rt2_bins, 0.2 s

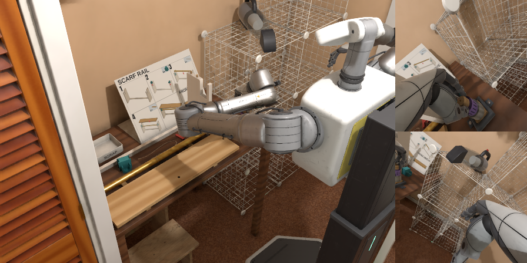R 355 -511 240, 0 0 -100, 100 0 0, 104, tips 9 -10 133, 25 112 135, 7 113 135, -11 113 131. L 532 -95 122, 0 0 -100, -99 17 0, 21, tips 16 -32 134, 25 -69 135, 7 -69 135, -11 -64 131. Base. Camera -406 933 1107, 61 -49 -63, -63 -77 -1

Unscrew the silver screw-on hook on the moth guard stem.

0 128 128 128 128 128 128 0 128 128 128 128 128 128 128 128 128 128 128 128 128 128 128 128 128 127 241 128 131 128 128 127 128 128 127 128 128 128 128 128 128 128
